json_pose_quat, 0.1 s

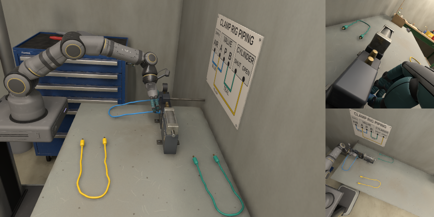R 611 -45 63, 23 -9 -97, -14 -99 6, 5, tips 13 31 104, 20 46 105, 5 50 105. Base. Camera 514 -951 571, 12 87 -48, 99 -9 9
{"arm": {"position": [0.611, -0.045, 0.063], "rotation": [0.037, 0.990, -0.065, 0.116], "gripper": 0.005, "thumb": [0.013, 0.031, 0.104], "index": [0.020, 0.046, 0.105], "middle": [0.005, 0.050, 0.105]}, "base": [0.000, 0.000, 0.000]}

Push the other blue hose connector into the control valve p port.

{"arm": {"position": [0.611, -0.045, 0.060], "rotation": [0.036, 0.991, -0.065, 0.115], "gripper": 0.039, "thumb": [0.013, 0.012, 0.104], "index": [0.020, 0.065, 0.106], "middle": [0.005, 0.066, 0.105]}}
